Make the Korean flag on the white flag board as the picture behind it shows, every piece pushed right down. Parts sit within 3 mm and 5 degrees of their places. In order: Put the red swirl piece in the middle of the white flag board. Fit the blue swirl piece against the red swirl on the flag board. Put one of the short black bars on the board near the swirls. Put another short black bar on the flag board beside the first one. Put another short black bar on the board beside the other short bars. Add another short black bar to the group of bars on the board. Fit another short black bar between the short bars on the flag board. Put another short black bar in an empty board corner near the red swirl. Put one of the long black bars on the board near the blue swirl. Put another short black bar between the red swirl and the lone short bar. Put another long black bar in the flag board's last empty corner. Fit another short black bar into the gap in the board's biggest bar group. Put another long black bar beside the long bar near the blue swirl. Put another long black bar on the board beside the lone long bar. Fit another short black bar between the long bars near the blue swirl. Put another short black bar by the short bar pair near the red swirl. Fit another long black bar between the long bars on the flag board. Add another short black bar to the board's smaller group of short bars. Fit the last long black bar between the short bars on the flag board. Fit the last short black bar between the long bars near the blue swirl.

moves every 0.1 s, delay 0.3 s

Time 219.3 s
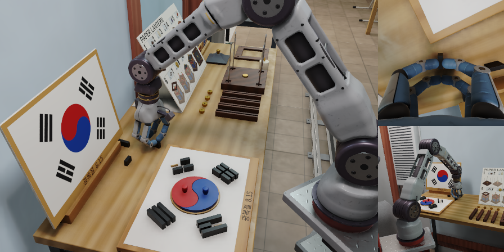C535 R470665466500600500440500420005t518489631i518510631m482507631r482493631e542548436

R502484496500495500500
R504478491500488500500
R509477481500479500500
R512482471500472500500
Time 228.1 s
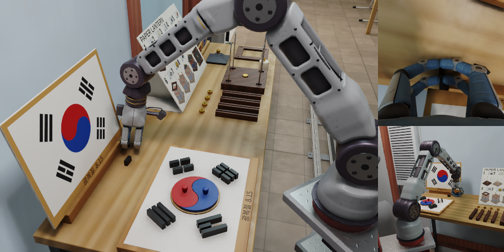C535 R454667464484599501499500400000t518492630i518505631m482511630r482490630e538551435

R501500500
R503499501
R506498502
R510498503
R516498504
R521499506
R524499507
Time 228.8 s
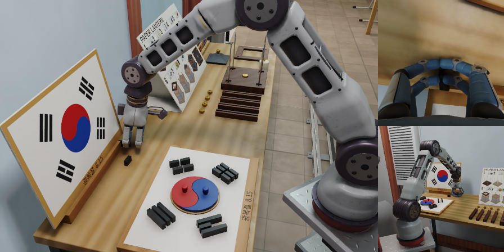C535 R456666464484599501499500400000t518492630i518505631m482511631r482490630e539550435

R524500507
R519499505
R513500503
R507500502t500501499
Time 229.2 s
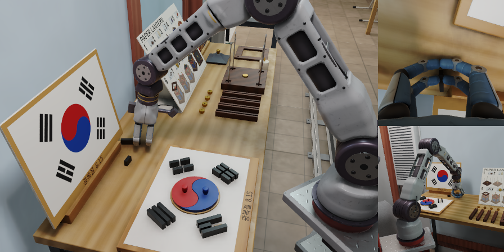C535 R464666466484599501499500400000t518492630i518505631m482511631r482490630e544547436

hold
Ri500498498
hold
hold
